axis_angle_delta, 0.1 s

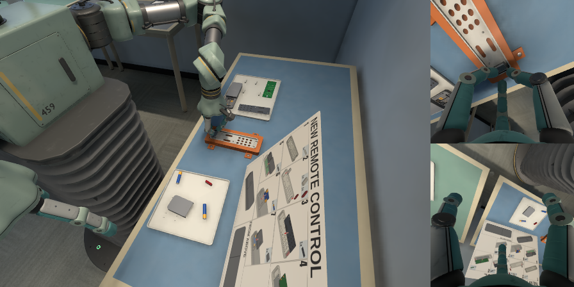R 374 -254 293, 0 0 -100, 0 100 0, 142, tips 0 -82 147, 71 41 147, -71 41 147. L 393 244 50, -3 0 -100, 4 -100 0, 18, tips 0 17 147, 15 -8 147, -15 -8 146. Base. Camera 647 -253 598, -30 59 -75, 92 39 -6

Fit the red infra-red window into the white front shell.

right position: 0.0 0.0 0.0; rotation: 0.99 0.09 -0.04 0.1
left position: -1.0 0.5 1.4; gripper: 1.8; thumb: 0.0 0.0 0.0; index: 0.0 0.0 0.0; middle: 0.0 0.0 0.0
base: 0.0 0.0 0.0
